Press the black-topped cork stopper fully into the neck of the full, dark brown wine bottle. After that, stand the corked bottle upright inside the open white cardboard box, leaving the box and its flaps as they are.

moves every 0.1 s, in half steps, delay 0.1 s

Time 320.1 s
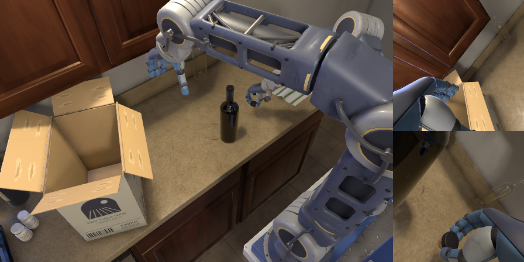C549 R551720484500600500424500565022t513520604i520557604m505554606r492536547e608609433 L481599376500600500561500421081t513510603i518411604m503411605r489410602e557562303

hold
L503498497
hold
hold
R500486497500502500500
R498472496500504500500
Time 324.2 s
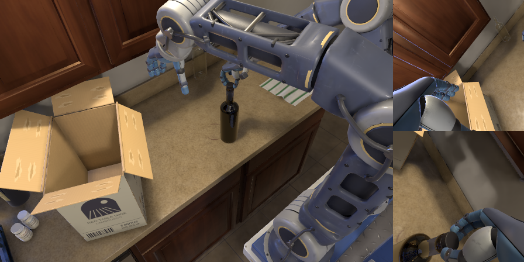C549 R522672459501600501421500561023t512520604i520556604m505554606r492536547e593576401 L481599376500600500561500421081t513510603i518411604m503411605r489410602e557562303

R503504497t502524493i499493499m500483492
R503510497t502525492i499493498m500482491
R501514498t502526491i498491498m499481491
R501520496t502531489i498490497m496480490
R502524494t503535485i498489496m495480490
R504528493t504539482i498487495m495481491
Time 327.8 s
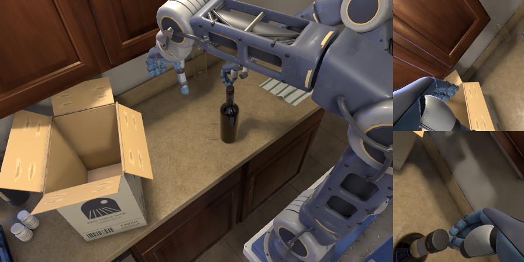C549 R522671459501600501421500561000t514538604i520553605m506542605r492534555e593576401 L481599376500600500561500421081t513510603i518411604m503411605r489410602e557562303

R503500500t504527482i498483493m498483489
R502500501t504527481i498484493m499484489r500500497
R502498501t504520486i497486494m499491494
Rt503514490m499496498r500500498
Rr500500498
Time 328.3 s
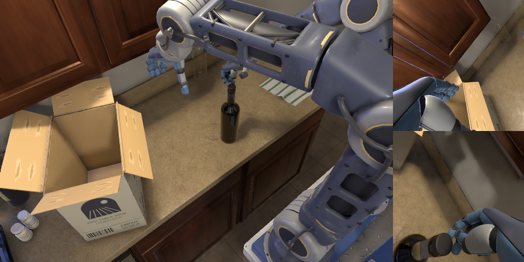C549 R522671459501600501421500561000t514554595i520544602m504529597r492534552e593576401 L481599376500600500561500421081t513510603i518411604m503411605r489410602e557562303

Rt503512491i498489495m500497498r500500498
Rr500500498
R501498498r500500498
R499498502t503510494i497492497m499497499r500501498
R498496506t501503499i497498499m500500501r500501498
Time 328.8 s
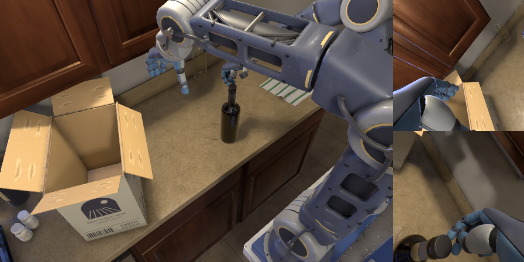C549 R522671459501600501421500561000t514556594i521541601m504529597r492534549e592577402 L481599376500600500561500421081t513510603i518411604m503411605r489410602e557562303

R499494507t499496503i499501500m500503502r500501498
R499488507t499490506i500504501m500505504r500501498
R499480504500500503500t498485508i501505501m500507504
R503478500504500508500t497483508i501505501m500509504r500500501
R507482495506500515500t498480508i502504502m499512504r500499504
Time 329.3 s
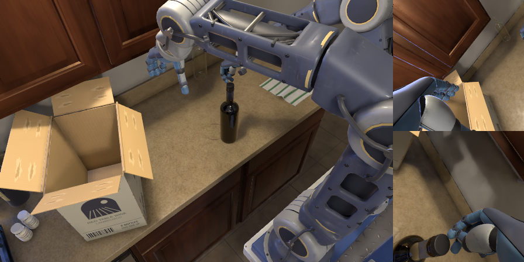C549 R521668462500600501421499561000t513553597i520545603m504532600r492535546e595576402 L481599376500600500561500421081t513510603i518411604m503411605r489410602e557562303

R508486491508500522500t498473508i503508502m498518504r500498508
R510490488509500526500t497477507i502504502m499515504r500499507
R510492485509500526500t497476505i501510501m499518503
R509492486509500526500t499491501i499502500m501506501r500500502
R507492488508500522500t500491500i500507500m501508500
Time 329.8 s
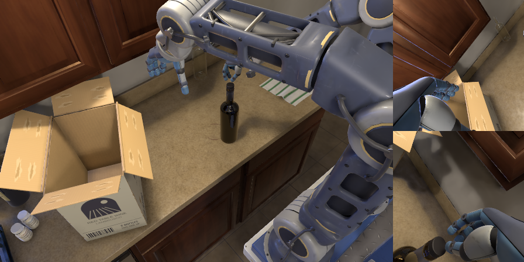C549 R522665459478597510423477560013t511527605i523553605m503552605r492534555e606576403 L481599376500600500561500421081t513510603i518411604m503411605r489410602e557562303

R506494492504500517500i498504500
R504496495502500510500m501504500
R503498497t501498500
hold
Ri499500501m501500501
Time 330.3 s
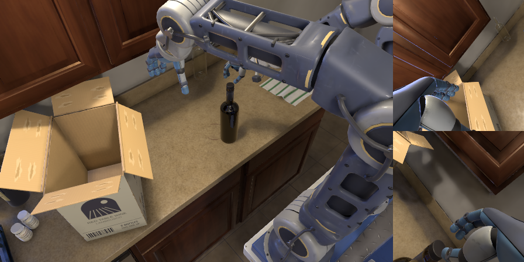C549 R523665458468594513426467559025t512521605i520558605m505558605r492534555e610577404 L481599376500600500561500421081t513510603i518411604m503411605r489410602e557562303

Rt501500500
Rt508504500i500507501m501502501r500500501
Rt530518495i502526498m500513504r500500511
Rt542534483i502544490m500539501r498514535
Rt536547470i502550479m499561485r495554543
Rt508551462i500534481m498552480r494581520
Rt492537472i500516488m498529484r495575491
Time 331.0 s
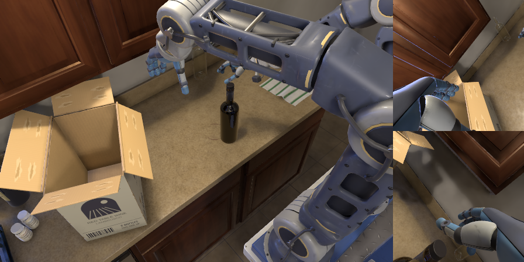C549 R523665458468594513426467559036t560558585i522607593m505607603r488562600e610577404 L481599376500600500561500421081t513510603i518411604m503411605r489410602e557562303

Rt491517486i500507493m499509493r499535487
Rt494504498i498498503r500509493
Rt498492506i493475517m499473514r501487509
Rt493480510i492445524m500431507r502452512
Rt484469508i495432515m501419479r505424489
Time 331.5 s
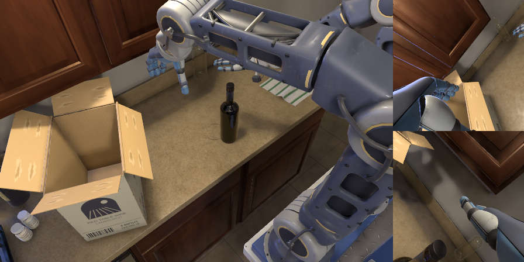C549 R523665458468594513426467559013t548581569i518604597m503609600r486609593e610577404 L481599376500600500561500421081t513510603i518411604m503411605r489410602e557562303

Rt474462498i499447503m502442461r505434462
Rt478471494i500472497m502478466r504465459
Rt485482494i500490497
Rt493492497i500497499m500499494
Rt497498499i500499500m500500497r500500496
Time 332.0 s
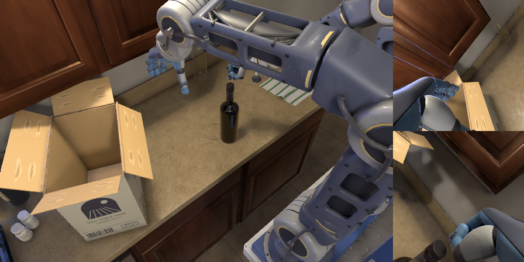C549 R523665458468594513426467559000t520540569i514542605m505537565r492533559e610577404 L481599376500600500561500421081t513510603i518411604m503411605r489410602e557562303

R503504497t498498499i500499500
R503510497m500500499
R501516496
R502520494
R502520494
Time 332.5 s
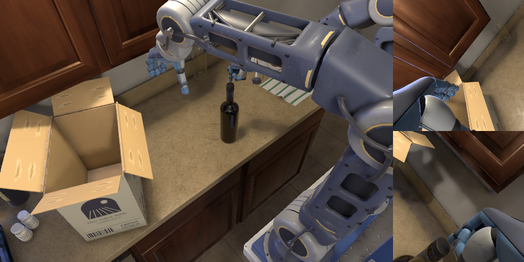C549 R523668458468594513426467559000t518537567i514540605m505537563r492533556e609579406 L481599376500600500561500421081t513510603i518411604m503411605r489410602e557562303

R503514497
R501512498
R504514498
R504518498
R503520497
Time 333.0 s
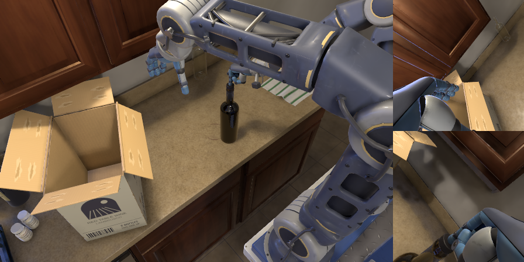C549 R523670458468594514427466559000t517537567i514540604m505537563r492533556e609579408 L481599376500600500561500421081t513510603i518411604m503411605r489410602e557562303

R503522497i500501500
R504520498
hold
Ri500501500
hold
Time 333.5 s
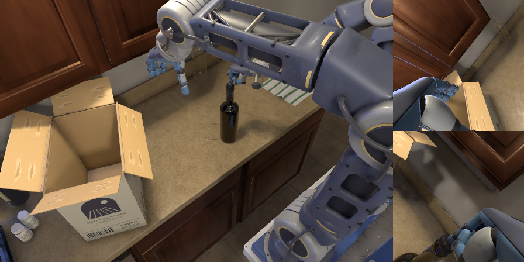C549 R523670458467593514427465559000t517537567i515538604m505537563r492533556e609580408 L481599376500600500561500421081t513510603i518411604m503411605r489410602e557562303

hold
Li501500500r500513501
Li502500500m501500500r500537494
Lm502500500r502553471
Lr502541456
Lr502520464
Ri499502501 Lr501504482
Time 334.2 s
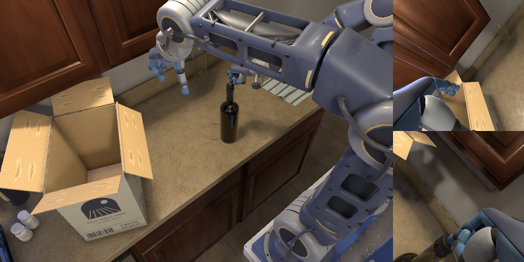C549 R523670458467593514427465559000t517537567i515538604m505537563r492533556e609580408 L481599376500600500561500421081t513510603i520411604m505411605r491466568e557562303

Lr500501494
Ri499503501 Lt500497501i500504501m500504500r500499495
R504516498i499504501 L505502507500502500500t500495501i500506501m500505500
R504514498i499505501 L510508519500504500500t500492501i500508501m500508500
R503504500 L518520541500508500500t500488500m500511500
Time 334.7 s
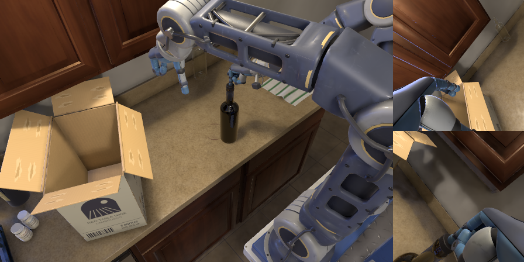C549 R523670458467594514427466559000t517537567i515539604m505537563r492533556e609580408 L482600377500600500560500420079t513507604i520416605m505415605r491466555e557562304

R503492500 L527530561500512500500t500492500i500504500m500508500
R509470505498502496500i499505501 L534538575500514500500i500504500m500505500
R519448508499506494500i499504501 L539542582500516500500t500497500i500504500m500504500
R537438515496512492500i500501500 L543546585502516501500i500504500
R553438524495516488500i500499500 L542548587502516501500t500497500i501500500m500501500
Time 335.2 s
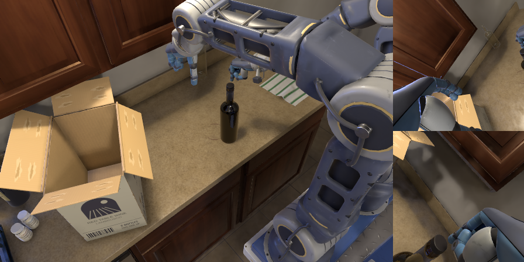C549 R526663459471595513427469562000t517537567i514541605m505537563r492533556e611575400 L490610397500600499550499413060t513497604i520423606m505425605r491466555e552561312

R568442531493518486500i500501500 L542548587500514500500t500486499i500505500m500506499r500500499
R578450534492520485500i500501500 L543548585501514498500t500497500i500501500m500502500r500501500
R587460539490518484500 L546548585503514500500t500502500i500502500m500499500r500500501
R590468539488516483500 L546550582502512501500r500500501
R593474538488514483500 L546552582500510500500m500498500
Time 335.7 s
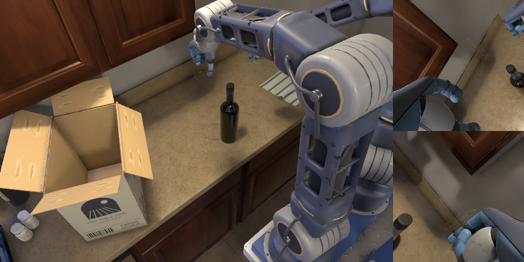C549 R547650469487599509436485575000t517537567i515540604m505537563r492533556e617570390 L502624422500600500538500407053t513492604i520426606m505427605r491466555e545563327

R593478536490512484500 L544554581500510500500
R587482533490510487500 L544558578502510501500
R575484529492508491500 L544560576503508500500
R556488520497506495500 L541566570501506498500
R537492512498504499500 L537568565500506500500
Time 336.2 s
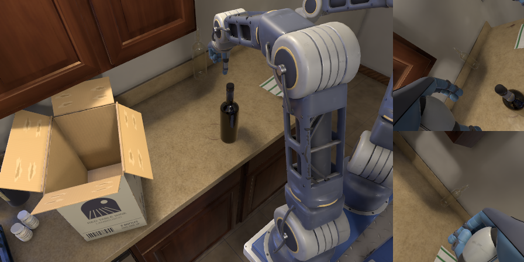C549 R570645478499600501443499582000t517537567i515540604m505537563r492533556e623571390 L514640444500600500530500404056t513494604i520427606m505426605r491466556e541569346

R517496504 L531568554
L525566545
R500498497501500498500 L518558531
L513548519
L508534509503498500500
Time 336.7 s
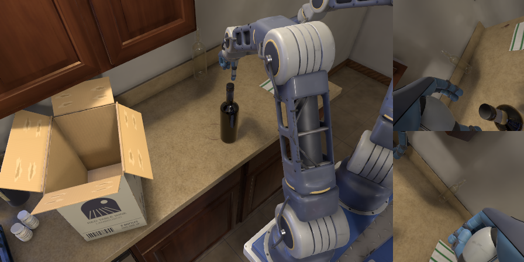C549 R574644479500600500444500583000t517537567i515540604m505537563r492533556e623571390 L521658457500600499527499404056t513494604i520427606m505426605r491466556e542576361

L503520503
L501510498
hold
R503498497
hold
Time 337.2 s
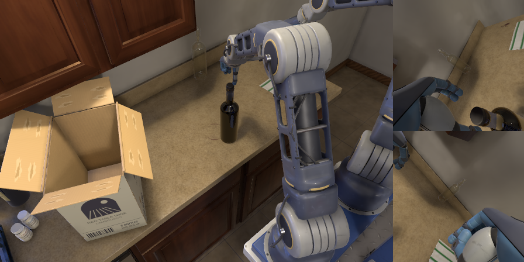C549 R574644479500600500444500583000t517537567i515540604m505537563r492533556e624571390 L522663458500600500528500404056t513494604i520427606m505426605r491466556e542578362

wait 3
L501496496
hold
L501496496
hold
hold
L500506497t500497500m500501500
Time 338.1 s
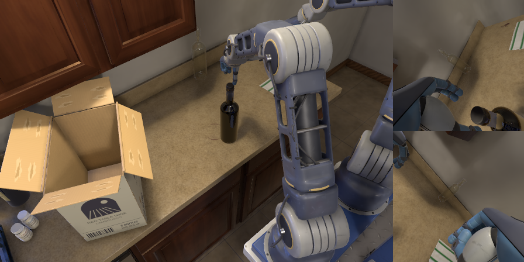C549 R574644479500600500444500583000t517537567i515540604m505537563r492533556e624571390 L522662458500600500528500404056t513494604i520427606m505426605r491466556e542577362

L500514497t500488500i500504500m500505500r500500498
L500526497t500495500r501500500
L501534496t500497500i500504500m500505500r500500501
L501540496i500504500m500503500r500500501
L500540497t500493500m500503500r500500499
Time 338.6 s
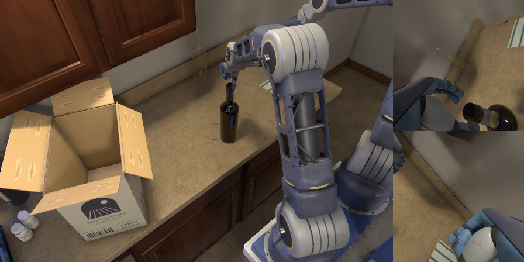C549 R574644479500600500444500583000t517537567i515540604m505537563r492533556e624571390 L522671458500600500528500404044t513488604i520431606m505432605r492466556e542580365

L500538497t500499500i500503500r500500499
L500536497t500491499i500505499m500505499r500500499
L500528497t500502500i500501500m500501500r500500501
L503520497t500503500
L503508497
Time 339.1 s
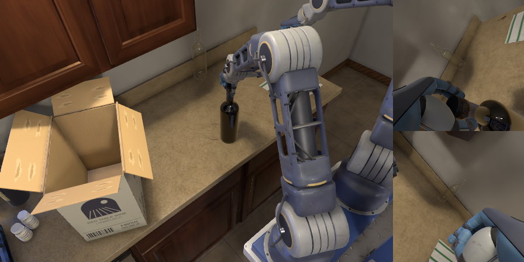C549 R574644479500600500444500583000t517537567i515540604m505537563r492533556e624571390 L522680458500600500528500404037t513484604i520435605m505435605r492466555e542583369

hold
hold
Lt500495500i500506500m500505500
hold
Lt500495500i500506500m500505500
Lt500496500i500506500m500505500
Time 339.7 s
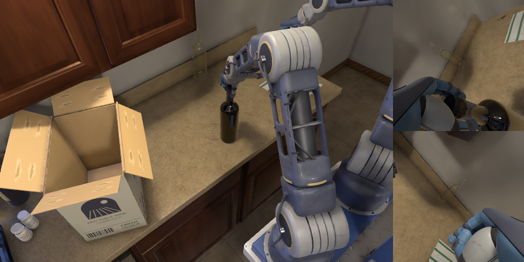C549 R574644479500600500444500583000t517537567i515540604m505537563r492533556e624571390 L522680458500600500528500404030t513482604i520440606m505439605r492466556e542583369

Lt500496500i500506500m500505500
Lt500496500i500501500m500505500
Lt500499500i500503499m500501500
Lt501488497i499509498m500506498r500500499
Lt502476492i498515496m500512495r500500497
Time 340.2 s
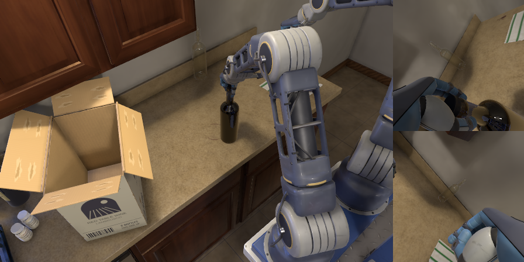C549 R574644479500600500444500583000t517537567i515540604m505537563r492533556e624571390 L522680458500600500528500404025t513480605i520442606m505442606r492466556e542583369

Lt503468486i497519493m499516492
Lt504469487m499516493
L500496497t504469487i497519493m499517493r500500498
Lr500500498
L500494497t505469486r500500498
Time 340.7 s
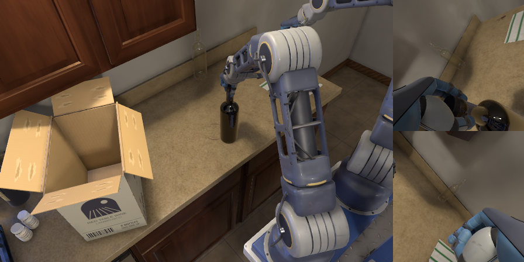C549 R574644479500600500444500583000t517537567i515540604m505537563r492533556e624571390 L522680458500600500528500404022t512478604i521444605m504443605r492466552e542583369

L500492497
L500490497r500500498
L501484498
L501472498
L500464500r500499498
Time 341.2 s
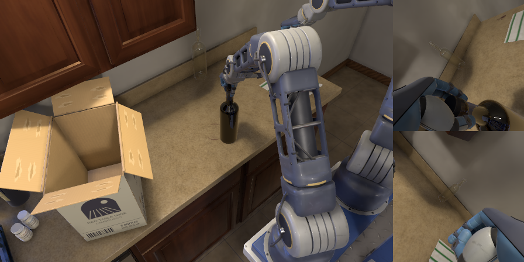C549 R574644479500600500444500583000t517537567i515540604m505537563r492533556e624571389 L522678457500600500528500404022t513478604i521444605m503444605r492466549e542582368

L500464500
L501468498
R500498497
Lr500499499
L500490497
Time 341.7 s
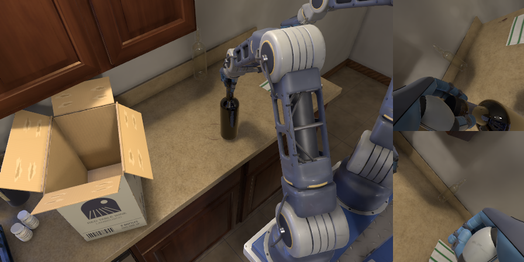C549 R574644479500600500444500583000t517537567i515540604m505537563r492533556e624571389 L522674458500600500528500404021t513478604i521444605m503444605r492465548e542581367

hold
L498484496
L494474492500498500500
L485456487500494500500
L472438477500492500500
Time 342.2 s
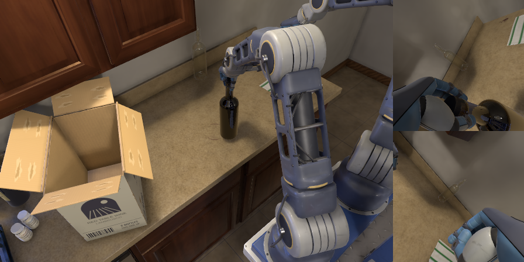C549 R574644479500600500444500583000t517537567i515540604m505537563r492533556e624571390 L520670456500600500530500405021t513478604i521444605m503444605r492464547e542579364

L460424470500490500500
L451414462500486500500t502469486i497519493
L446410458500482500500
L443410455500482500500
L442414454499482502500
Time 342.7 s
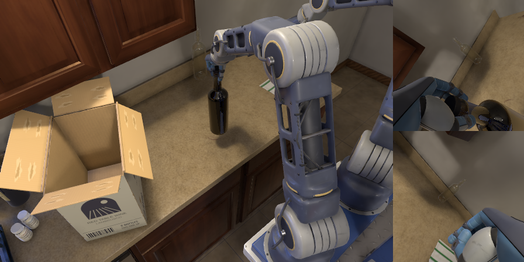C549 R574644479500600500444500583000t517537567i515540604m505537563r492533556e624571390 L506649447501600500543500410021t513478604i522445605m503444605r492464547e541571351

L440416453499480502500
L440418453500480500500
L439418452500482500500
L437418450500480500500m501517491
L437418450500480500500
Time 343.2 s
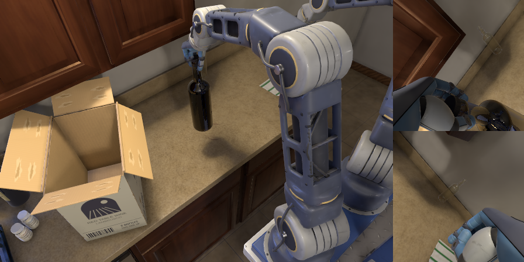C549 R574644479500600500444500583000t517537567i515540604m505537563r492533556e624571390 L489629434500600500559500420021t513478604i522445605m503444606r492464547e541567341

L439422449500480500500
L437422448499480502500
L437424448499480502500
L435424446500478500500
L437426445500478500500
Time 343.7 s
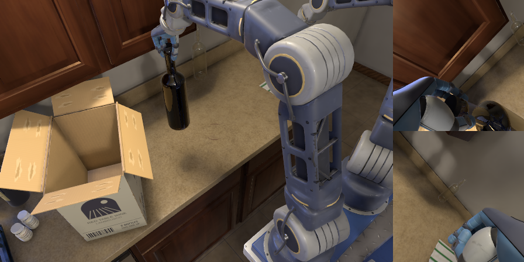C549 R574644479500600500444500583000t517537567i515540604m505537563r492533556e624571390 L471609420500600500574499433021t513478604i522445605m504444605r492464547e538566337

L435428443502478501500
L434432442502478501500
L431434440500476500500
L432438438500476500500
L430442437499476502500
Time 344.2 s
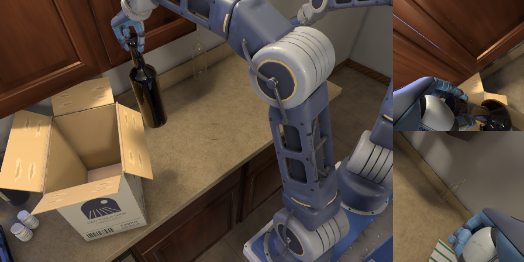C549 R574644479500600500444500583000t517537567i515540604m505537563r492533556e624571390 L451593405500600500587500451021t513478604i522445605m504444605r492464547e532568338

L430448434499474502500
L427454431500474500500
L427464431502472501500
L425476430502470501500i495519493m501517492
L426492433500470500500
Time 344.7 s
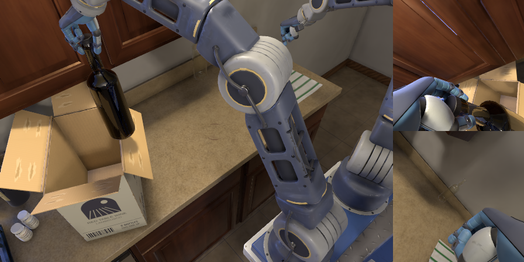C549 R574644479500600500444500583000t517537567i515540604m505537563r492533556e624571390 L430584387500600500597500475021t513478604i522445605m504444605r492464547e518574341

L425512437499470502500
L433534449499472502500
L441554461500474500500
L451572475500476500500
L463584488499478502500
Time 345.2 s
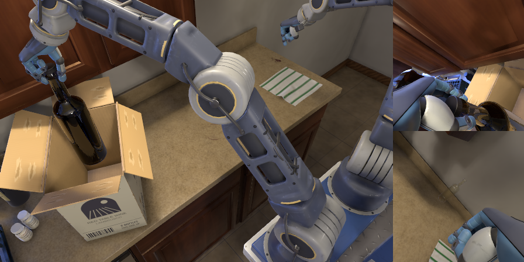C549 R573644479500600500444500583000t517537567i515540604m505537563r492533556e624571390 L412598375501600500600499501022t512479604i520445606m506444606r492464547e508580343

L473590498502482501500
L481594505502484501500
L487596510500486500500
L491596511500488500500
L492594506499490502500e499522536
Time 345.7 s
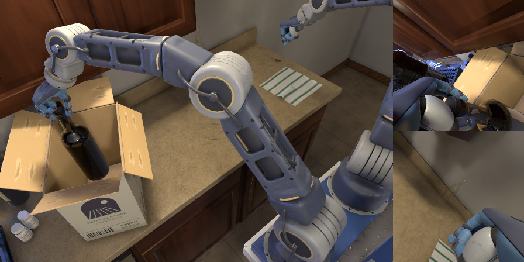C549 R573644479500600500444500583000t517537567i515540604m505537563r492533556e624571390 L406627377500600500599500517022t512479604i520445606m506444606r492464547e508583350

L495594506500490500500t505467486i497518493m499516492e495526537
L498596506500490500500e492528535
L499596504500490500500e489530532
L502594504500490500500e487532531
L500590503500490500500
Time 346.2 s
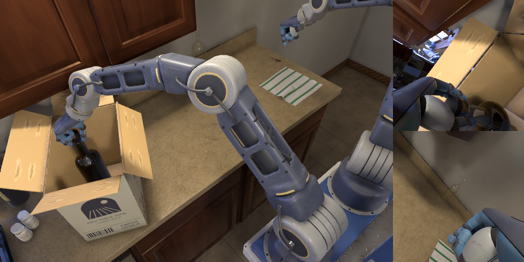C549 R574644479500600500444500583000t517537567i515540604m505537563r492533556e624571389 L404656379500600500597500526022t513479604i520445606m506444605r492464547e506591359

L502580501500492500500
L501566498
L501548498502498501500
L503532497500498500500
R503498497 L503520497
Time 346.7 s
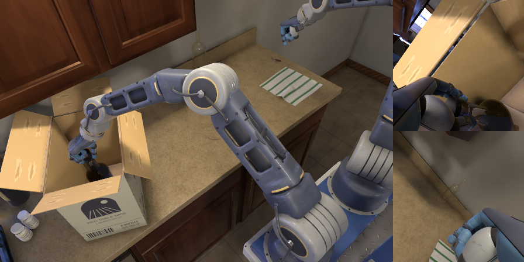C549 R574644479500600500444500583000t517537567i515540604m505537563r492533556e624571389 L404676379500600500595500530022t513479604i520445606m506444605r492464547e503599365

L501512498
L501506498
L503502497500500500500
L503504497
hold
